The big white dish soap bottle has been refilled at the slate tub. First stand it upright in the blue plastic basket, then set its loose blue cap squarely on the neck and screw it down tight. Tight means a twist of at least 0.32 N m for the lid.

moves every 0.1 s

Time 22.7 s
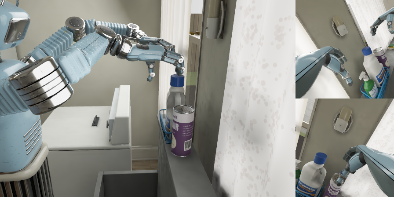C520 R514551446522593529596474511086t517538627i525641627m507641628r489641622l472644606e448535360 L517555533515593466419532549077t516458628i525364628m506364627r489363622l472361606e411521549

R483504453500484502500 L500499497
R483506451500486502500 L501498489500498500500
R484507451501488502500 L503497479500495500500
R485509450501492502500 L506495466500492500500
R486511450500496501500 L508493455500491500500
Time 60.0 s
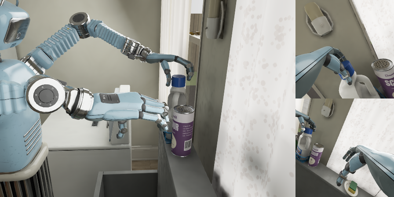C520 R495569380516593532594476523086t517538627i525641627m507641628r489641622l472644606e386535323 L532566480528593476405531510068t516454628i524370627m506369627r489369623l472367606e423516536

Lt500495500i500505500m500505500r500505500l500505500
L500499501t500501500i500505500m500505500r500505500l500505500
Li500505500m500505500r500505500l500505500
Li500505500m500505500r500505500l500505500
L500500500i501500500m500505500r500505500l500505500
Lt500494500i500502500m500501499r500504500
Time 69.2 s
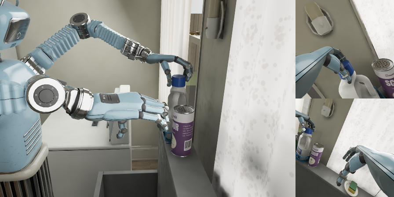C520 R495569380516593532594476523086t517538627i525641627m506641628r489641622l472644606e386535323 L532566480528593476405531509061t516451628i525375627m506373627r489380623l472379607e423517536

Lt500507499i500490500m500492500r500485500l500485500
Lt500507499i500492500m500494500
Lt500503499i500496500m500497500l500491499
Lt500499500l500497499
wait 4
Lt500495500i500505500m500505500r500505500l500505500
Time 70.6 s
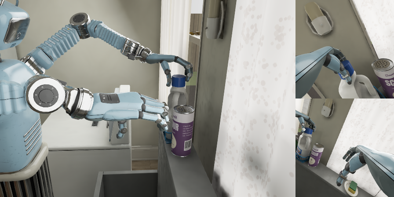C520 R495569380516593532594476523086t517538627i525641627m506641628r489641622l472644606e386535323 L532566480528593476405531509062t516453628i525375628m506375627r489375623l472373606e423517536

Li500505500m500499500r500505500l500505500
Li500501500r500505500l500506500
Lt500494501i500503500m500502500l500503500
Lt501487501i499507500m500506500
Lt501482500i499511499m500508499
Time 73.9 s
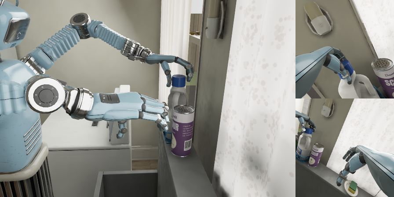C520 R495569380516593532594476523086t517538627i525641627m506641628r489641622l472644606e386535323 L532566480528593476405531509065t516452628i525371628m506370628r489370623l473368606e424517536

Lt500502500i500505500m500505500r500505500l500505500
Li500505500m500505500r500505500l500505500
Li500505500m500505500r500505500l500505500
Li500505500m500500499r500505500l500505500
Li500505500r500505500l500505500
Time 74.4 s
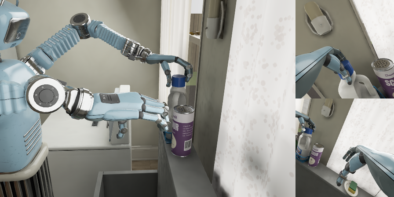C520 R495569380516593532594476523086t517538627i525641627m506641628r489641622l472644606e386535323 L532566480528593476405531509061t516454628i525377628m506375628r489377623l473375606e424517536

Lt500495501i499502500m500502500r500504500
Lt500488501i499506500m500505500
Lt501482500i499510499m500507499
Li499511499m500506499
Lt500486499i499513499m500508499r500502500l500501500
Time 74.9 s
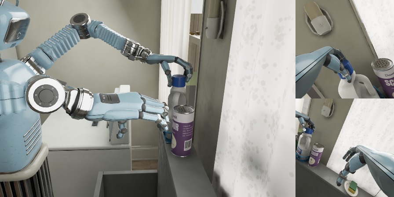C520 R495569380516593532594476523086t517538627i525641627m506641628r489641622l472644606e386535323 L532566480528593476405531509055t516448629i525378628m506375627r489381623l473379606e424517536

Lm500509499
L500500501500501501500l500501500
Lr500503500
hold
L500500501500500500500
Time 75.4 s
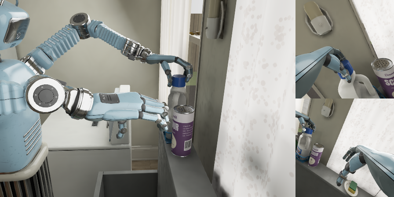C520 R495569380516593532594476523086t517538627i525641627m506641628r489641622l472644606e386535323 L532566480528593476405531510055t516448628i525378628m506376627r489382623l472380606e424517536

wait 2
Lt500492500i499507500m500505500r500501500
Lt500499500i500501500m500501500r500501500
Lt500502500i500498500m500498500r500498500l500498500
Lt500504500i500496500m500496500r500496500l500495500
Lt500507500i500490500m500492500r500488499l501492500
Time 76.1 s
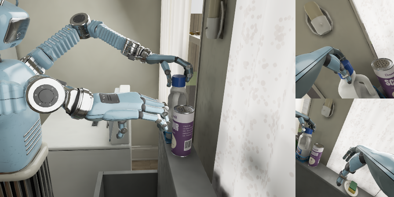C520 R495569380516593532594476523086t517538627i525641627m506641628r489641622l472644606e386535323 L532566480528593476405531510062t516452628i525374628m506372627r488379623l472376606e424517536

L500500500t500507500i500490500m500492500r500485500l501489500
Lt500506499i500494500m500496500l500492500
Lt500500499r500495500l500494500
Lt500498500l499496500
Lt500497500
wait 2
Lt500495500i500504500m500505500r500505500l500505500
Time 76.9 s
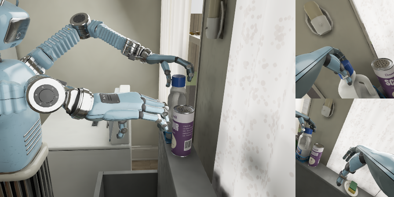C520 R496569380516593532594476523086t517538627i525641627m507641628r489641622l472644606e386535323 L532566480528593476405531510072t516455628i525366628m506367627r488366623l472364606e424517536

Lt500495500
Lt500499500i500504500m500505500r500505500l500505500
Lt500502500i500504500m500505500r500505500l500505500
Li500504500m500505500r500505500l500505500
Li500504500m500505500r500505500l500505500
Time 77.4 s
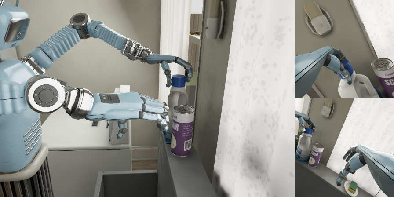C520 R495569380516593532594476523086t517538627i525641627m506641628r489641622l472644606e386535323 L532566480528593476405531510064t516454628i525373628m506375627r488374623l472372606e424517536

Li500504500m500505500r500505500l500505500
Li500505500m500499500r500505500l500505500
Lr500505500l500505500
Li500505500r500505500l500505500
Lt500495501i500503500m500503500r500501500l501500500
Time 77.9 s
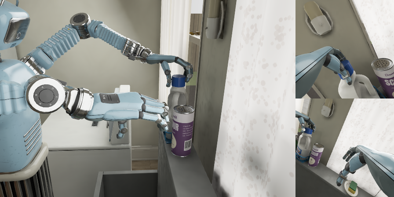C520 R495569380516593532594476523086t517538627i525641627m506641628r489641622l472644606e386535323 L532566480528593476405531510062t516455628i525378628m506375628r489383623l472381606e424517536

Lt500488501i499506499m500505499
Lt501482500i499510499m500507499l500498500
Li499511499
Lt501486500i499513499m500508499r500501500l500501500
Lm500509499r500502500
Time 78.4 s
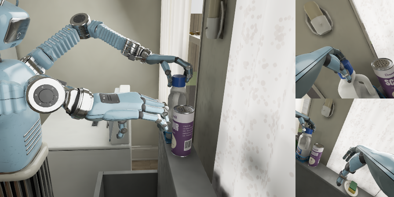C520 R495569380516593532594476523086t517538627i525641627m506641628r489641622l472644606e386535323 L532567480528593476405531510054t516448629i525378628m506376627r489382623l472379606e424517536

L499500500
Lt500487499m500509499r500503500l500501500
hold
L500500500
hold
Lt500493500i499507500m500505500
Lt500499500i500501500m500501500r500501500
Lt500502500i500498500m500498500r500498500l500498500
Lt500504500i500496500m500496500r500495500l500495500
Lt500506500i500489500m500491500r500489499l500489500
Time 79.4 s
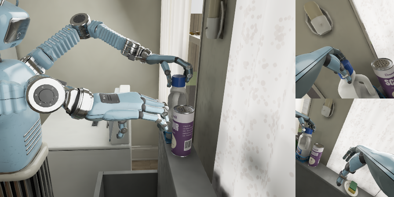C520 R495569380516593532594476523086t517538627i525641627m506641628r489641622l472644606e386535323 L532567480528593476405531510060t516451629i525376628m506374628r488381623l472378606e424517536

Lt500508499i500489499r500484500l500486500
Lt500505499i500494499r500488500
Lt500500499m500499499r500494500l500494500
hold
hold
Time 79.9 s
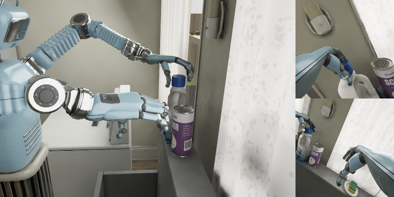C520 R495569380516593532594476523086t517538627i525641627m506641628r489641622l472644606e386535323 L532567480528593476405531510073t516456628i525367627m506367627r488366623l472363607e424517536

Lt500499500
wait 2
Lt500495500i500506500m500505500r500505500l500504500
hold
Lt500495500i500506500m500505500r500505500l500504499
Lt500502500i500505500m500505500r500505500l500504499
Li500505500m500505500r500505500l500504500
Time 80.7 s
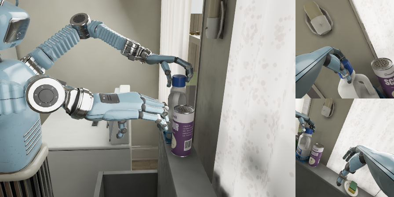C520 R495569380516593532594476523086t517538627i525641627m506641628r489641622l472644606e386535323 L532567480528593476405531510061t516451628i525374627m506372627r488372622l472369606e424517536

Li500505500m500501500r500505500l500505500
Li500505500r500505500l500505500
Lt500498500i500501500m500501500r500506500l500506500
Lt500491501i499505500m500504500
Lt500484501i499509500m500506500
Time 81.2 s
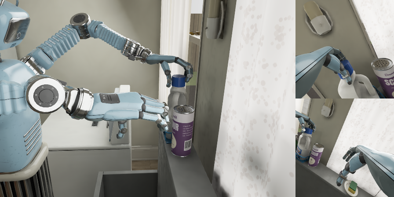C520 R495569380516593532594476523086t517538627i525641627m506641628r489641622l472644606e386535323 L532567480528593476405531510060t516452628i525377627m506375627r488380622l472377606e424517536

Lt500483500i499511499m500506499
Lt501485499i499512499m500507499r500501500l500502500
L500500501i499513499m500508499
Lr500503500
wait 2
Lt500492500i499507500m500505500r500501500
Lt500499500i500501500m500501500r500499500
Lt500502500i500498500m500498500r500497500l500498500
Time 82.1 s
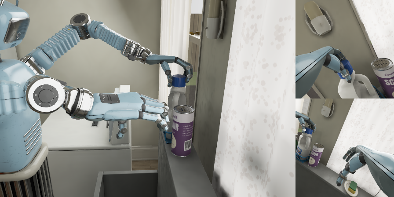C520 R495569380516593532594476523086t517538627i525641627m506641628r489641622l472644606e386535323 L532567480528593476405531510056t516449628i525377627m506375627r488381623l472379606e424517536

Lt500504500i500496500m500496500r500495500l500495500
Lt500507500i500490500m500492500r500488500l501492500
Lt500507500i500490500m500493500r500487500l501489500
Lt500506499i500494500m500496500
Lt500500499i500499500l500494500
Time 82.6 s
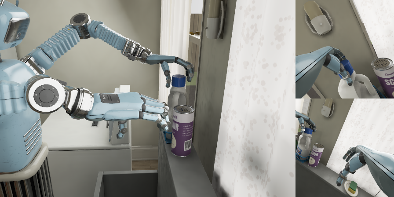C520 R496569380516593532594476523086t517538627i525641627m506641628r489641622l472644606e386535323 L532567480528593476405531510075t516457628i525366628m506366627r488367623l473367606e424517536

Ll499496500
hold
hold
hold
Lt500495500i500505500m500505500r500505500l500505500
hold
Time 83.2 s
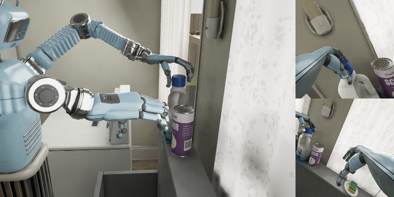C520 R495569380516593532594476523086t517538627i525641627m506641628r489641622l472644606e386535323 L532567480528593476405531510067t516452628i525369628m506369627r488369623l472367606e424517536

Lt499500500i500505500m500505500r500505500l500505500
Lt500503500i500505500m500505500r500505500l500505500
Lt500503500i500505500m500505500r500505500l500505500
Li500505500m500505500r500505500l500505500
Li500505500m500505500r500505500l500505500
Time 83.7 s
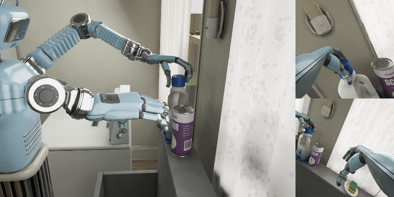C520 R496569380516593532594476523086t517538627i525641627m506641628r489641622l472644606e386535323 L532567480528593476405531510062t516454628i525377628m506376627r488376623l472374606e424517536

Li500505500m500499500r500505500l500505500
Li499500500m501500500r500505500
Lt500494501i499503500m500502500r500503500
L499500500t500487501i499507500m500505500
Lt500482500i499512499m500507499
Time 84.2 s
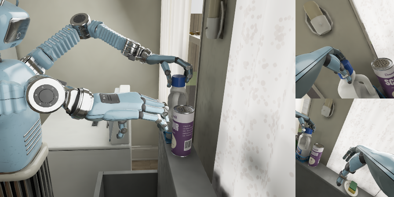C520 R495569380516593532594476523086t517538627i525641627m506641628r489641622l472644606e386535323 L532567480528593476405531510056t516450629i525378628m506376627r488382623l472378606e424517536

Lm500507499
Li499513499m500509499r500501500l500502500
Lr500503500
Lt501487500
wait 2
Lt500493500i500507500m500505500
Lt500500499i500501500m500501500r500500499
Lt500502500i500498500m500498500r500498500l500498500
Lt500504500i500496500m500496500r500495500l500495500
Lt500506500i500489500m500491500r500492500l500489500
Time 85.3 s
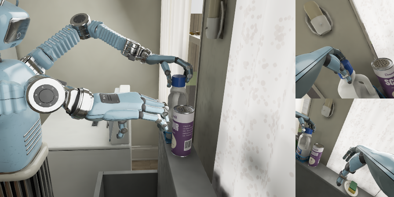C520 R495569380516593532594476523086t517538627i525641627m506641628r489641622l472644606e386535323 L532567480528593476405531510060t516451629i525376628m507374628r488381623l472378606e424517536

Lt500507499i500488499m500491499r500485500l500486500
L500501500i500493499m500495499
Lt500500499i500499500m500499500l501494499
Lt500498500i500501500
Li500501500
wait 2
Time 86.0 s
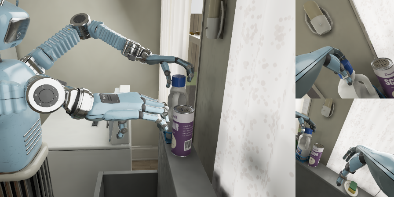C520 R495569380516593532594476523086t517538627i525641627m506641628r489641622l472644606e386535323 L532567480528593476405531510072t516456628i525367627m507366627r488366623l473363606e424517536

Lt500496500i500505500m500505500r500505500l500506500
hold
Lt500496500i500505500m500505500r500505500l500505500
Lt500501500i500505500m500505500r500505500l500505500
Lt500502500i500505500m500505500r500505500l500505500
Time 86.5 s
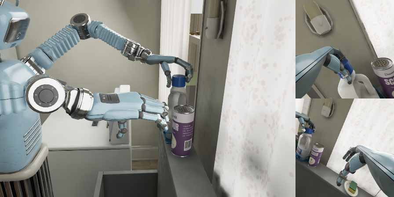C520 R495569380516593532594476523086t517538627i525641627m506641628r489641622l472644606e386535323 L532567480528593476405531510063t516453628i525374627m506374627r488373623l473372606e424517536

Li500505500m500505500r500505500l500505500
Li500505500m500501500r500505500l500505500
Li500505500m500499500r500505500l500505500
Lt500498500i500501500m500501500r500505500
Lt500491501i499505500m500504500
Lt500485500i499509499m500506499
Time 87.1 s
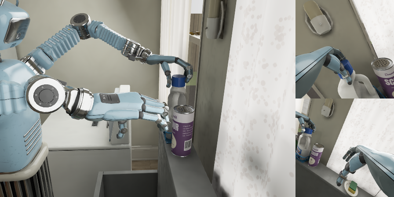C520 R495569380516593532594476523086t517538627i525641627m506641628r489641622l472644606e386535323 L532567480528593476405531510060t516453628i525378627m506376628r488381623l473379606e424517536

Lt500484500i499511499m500506499
Lt501485500i499513499m500508499r500501500l500501500
Lt501485500i499514499m500509499r500502500l500502500
L500500500500501500500
Lm500510499r500503499
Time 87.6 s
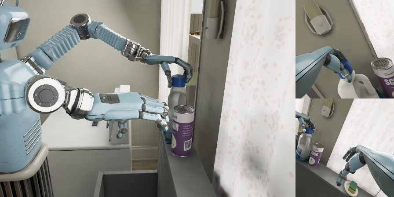C520 R495569380516593532594476523086t517538627i525641627m506641628r489641622l472644606e386535323 L532567480528593476405531510054t516448629i525378627m506376628r488382623l473381606e424518537

hold
hold
Lt500493500i499508500m500505500r500501500
L499500501t500499500i500501500m500501500r500500501
Lt500502500i500498500m500498500r500498500l500498500
Lt500503500i500496500m500496500r500496500l500495500
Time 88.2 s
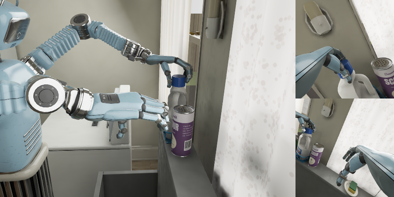C520 R495569380516593532594476523086t517538627i525641627m506641628r489641622l472644606e386535323 L532567480528593476405531510058t516450629i525376628m506374628r488381623l473380606e424518537

L500500500t500506500i500489500m500491500r500488499l500489500
Lt500508499i500488500m500491500r500485500l500487500
Lt500507499i500493500m500495500l500491500
Lt500501499i500499499m500499499l500495500
Lt500498500l500496500
Lt500497500i500501500
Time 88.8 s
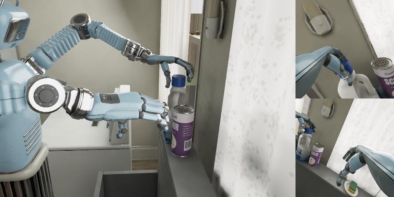C520 R495569380516593532594476523086t517538627i525641627m506641628r489641622l472644606e386535323 L532567480528593476405531510073t516456628i525367627m507366627r488366622l472364606e424518536

hold
hold
L499498501
L499495502
L498494503500499500500
hold
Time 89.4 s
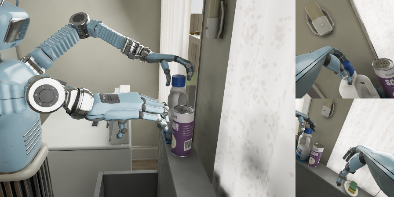C520 R495569380516593532594476523086t517538627i525641627m506641628r489641622l472644606e386535323 L532565481528593476405531510072t516455628i525367627m507366627r488366622l472363606e423516536

hold
hold
Lt500496500i500505500m500505500r500505500l500505500
hold
Lt500496500i500505500m500505500r500505500l500505500
Lt500496500i500505500m500505500r500505500l500505500
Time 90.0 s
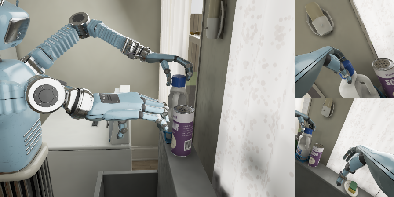C520 R495569380516593532594476523086t517538627i525641627m506641628r489641622l472644606e386535323 L532566481528593476405531510063t516451628i525372627m506372627r488371622l472369606e423516536

Lt500496500i500505500m500505500r500505500l500505500
Lt500501500i500500499m500500501r500506500l500506500
Lt500496500i500503500m500501500
Lt500489500i499507500m500504500l500502500
Lt500483500i499512500m500506499
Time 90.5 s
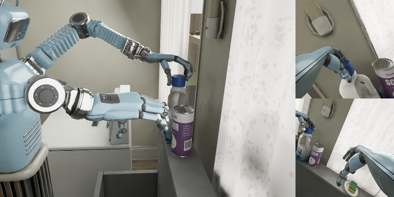C520 R495569380516593532594476523086t517538627i525641627m506641628r489641622l472644606e386535323 L532566481528593476405531510057t516448628i525374627m506373627r488378622l472375606e423516536

Lm500506499
Lt500485499i499514499m500509499r500502500l500502500
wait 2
Lt500492500i499508500m500505500
Lt500499500i500501500m500501500r500499500l500499500
Lt500502500i500498500m500498500r500497500l500497500
L500500500t500504500i500496500m500496500r500494500l500494500
Lt500506500i500493500m500494500r500488500l500490500
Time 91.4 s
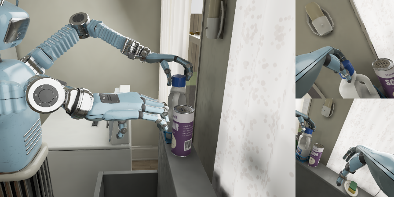C520 R495569380516593532594476523086t517538627i525641627m506641628r489641622l472644606e386535323 L532566481528593476405531509062t516449628i525371627m506370627r488375623l472372606e423516537

Lt500508500m500494500r500489500l501493500
Lt500507499i500497500m500498500l501495500
Lt500504499l500496500
Lt500500499
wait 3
Lt500495500i500505500m500505500r500505500l500505500
